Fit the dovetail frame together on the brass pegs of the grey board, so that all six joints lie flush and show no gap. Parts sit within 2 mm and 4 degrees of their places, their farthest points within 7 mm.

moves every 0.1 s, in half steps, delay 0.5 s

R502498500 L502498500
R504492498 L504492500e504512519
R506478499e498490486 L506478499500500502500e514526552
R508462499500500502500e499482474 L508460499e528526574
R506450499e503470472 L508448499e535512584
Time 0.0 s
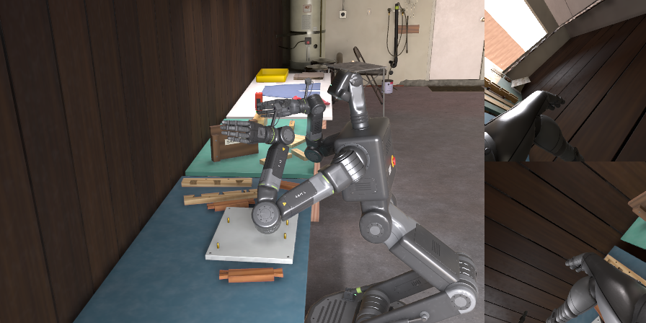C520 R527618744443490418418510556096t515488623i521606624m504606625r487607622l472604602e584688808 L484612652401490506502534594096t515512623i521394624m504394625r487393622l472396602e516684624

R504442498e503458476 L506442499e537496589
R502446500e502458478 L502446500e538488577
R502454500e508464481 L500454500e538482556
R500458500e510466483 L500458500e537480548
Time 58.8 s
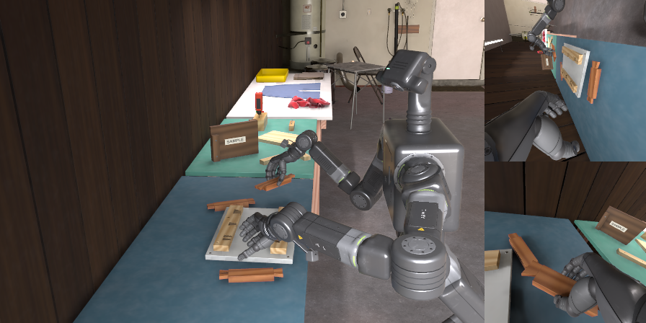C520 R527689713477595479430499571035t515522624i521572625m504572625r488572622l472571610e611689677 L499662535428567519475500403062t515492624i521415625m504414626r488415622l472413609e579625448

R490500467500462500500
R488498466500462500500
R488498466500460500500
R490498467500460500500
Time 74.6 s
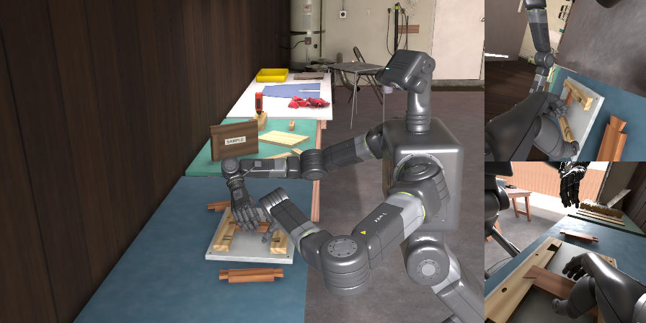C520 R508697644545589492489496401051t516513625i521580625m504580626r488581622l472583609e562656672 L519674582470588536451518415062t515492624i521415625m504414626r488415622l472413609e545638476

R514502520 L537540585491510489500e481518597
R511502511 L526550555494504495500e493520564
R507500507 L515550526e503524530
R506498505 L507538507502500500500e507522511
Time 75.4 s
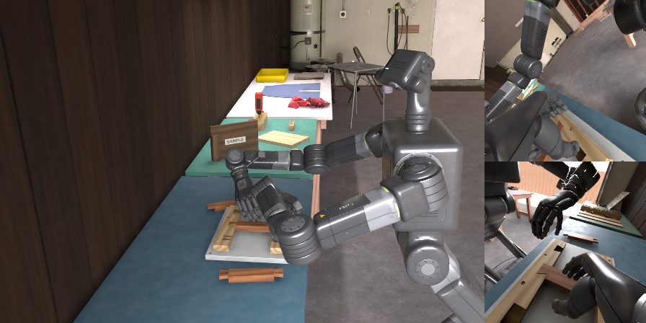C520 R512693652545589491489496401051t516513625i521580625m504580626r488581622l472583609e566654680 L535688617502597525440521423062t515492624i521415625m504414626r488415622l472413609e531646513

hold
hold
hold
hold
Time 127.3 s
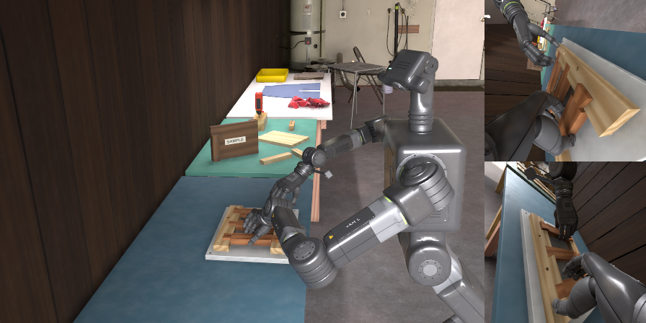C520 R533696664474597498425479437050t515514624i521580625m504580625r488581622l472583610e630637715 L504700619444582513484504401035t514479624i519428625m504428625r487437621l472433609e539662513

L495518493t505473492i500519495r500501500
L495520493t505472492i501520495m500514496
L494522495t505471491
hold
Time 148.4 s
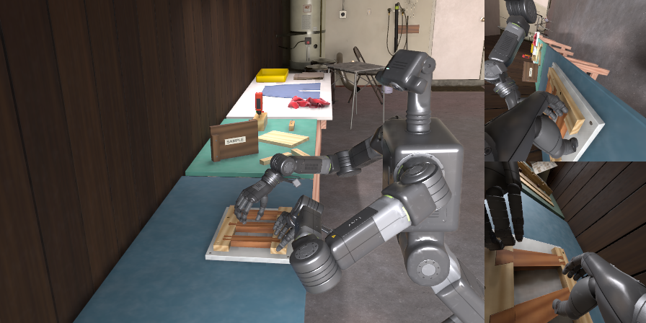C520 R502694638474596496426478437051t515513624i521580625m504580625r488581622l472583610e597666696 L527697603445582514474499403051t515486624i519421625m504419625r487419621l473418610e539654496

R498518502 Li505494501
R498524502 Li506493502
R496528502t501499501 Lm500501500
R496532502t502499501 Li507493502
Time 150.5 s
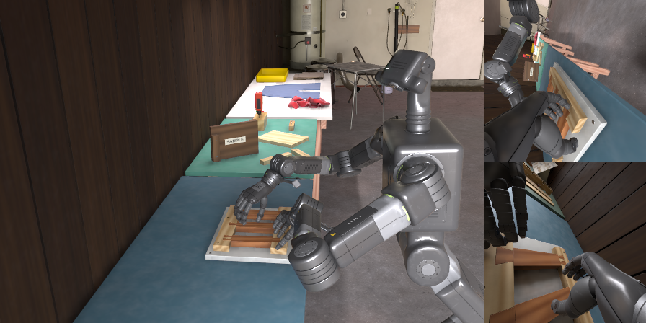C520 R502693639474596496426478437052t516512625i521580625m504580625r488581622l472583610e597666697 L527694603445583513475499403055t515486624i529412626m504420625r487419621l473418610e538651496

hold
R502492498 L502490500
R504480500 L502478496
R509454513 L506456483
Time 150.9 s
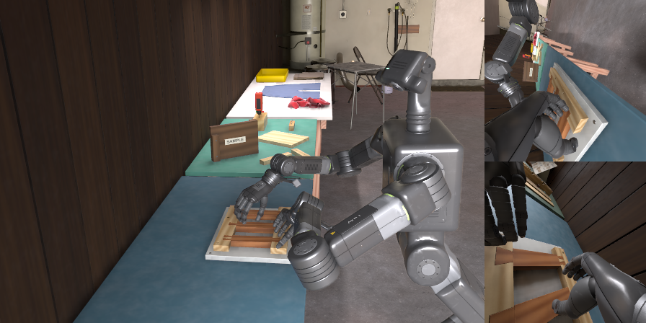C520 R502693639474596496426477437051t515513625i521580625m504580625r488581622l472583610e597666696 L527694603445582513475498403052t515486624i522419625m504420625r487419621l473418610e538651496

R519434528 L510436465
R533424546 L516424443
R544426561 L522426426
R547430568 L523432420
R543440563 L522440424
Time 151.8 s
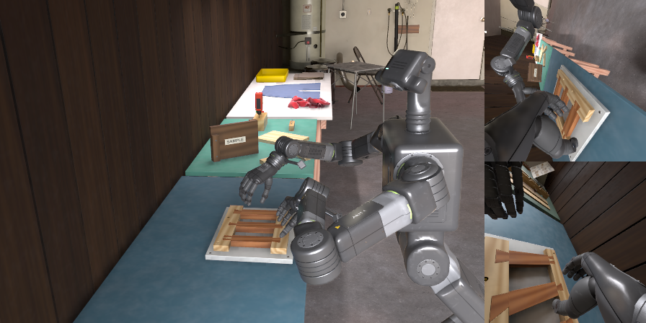C520 R510675650473596496426477437051t515513625i521580625m504580625r488581622l472583610e605653707 L530676590445582513474498403052t515486624i521419626m504420625r487419621l473418610e541638482

hold
hold
hold
hold
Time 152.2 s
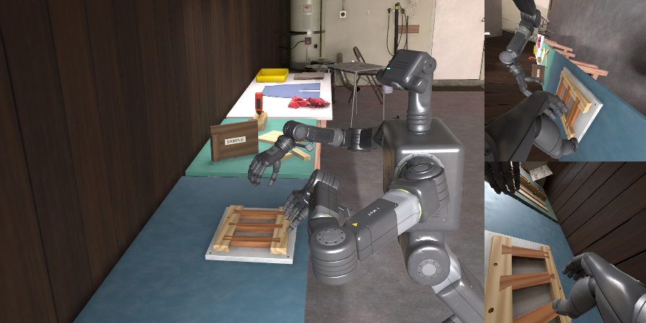C520 R516667659473596496426477437051t515513625i521580625m504580625r488581622l472583610e612646711 L534667579445582513475498403052t515486624i521419626m504420625r487419621l473418610e546632473

hold
hold
hold
hold
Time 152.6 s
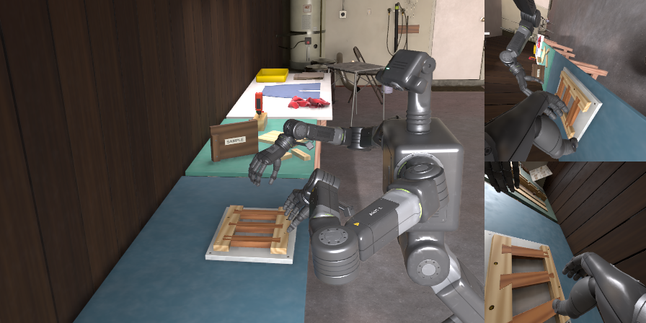C520 R516667659474596496426477437051t515513625i521580625m504580625r488581622l472583610e612646711 L533667579445582513475498403052t515486624i521419626m504420625r487419621l473418610e546632473

hold
hold
hold
hold
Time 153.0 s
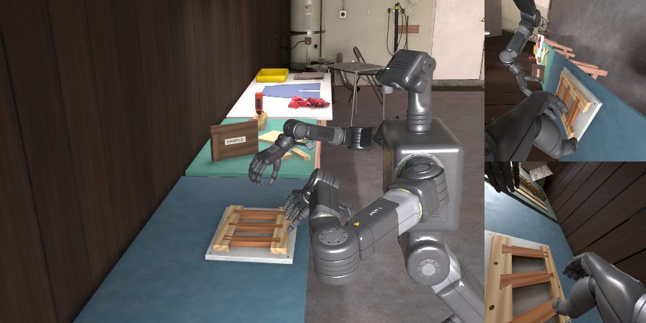C520 R516667659474596496426477437051t515513625i521580625m504580625r488581622l472583610e612646711 L534667579445582513475498403052t515486624i521419626m504420625r487419621l473418610e546632473

hold
hold
hold
hold
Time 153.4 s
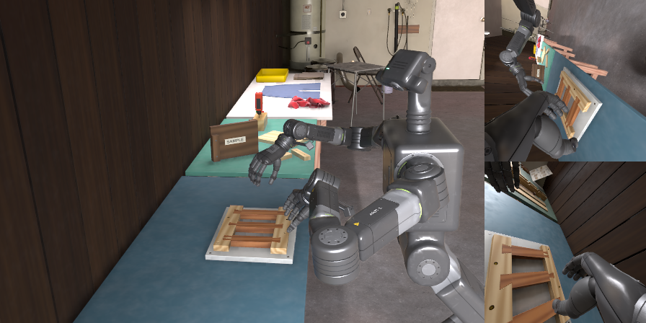C520 R516667659474596496426477437051t515513625i521580625m504580625r488581622l472583610e612646711 L534667579445582513475498403052t515486624i521419626m504420625r487419621l473418610e546632473

done
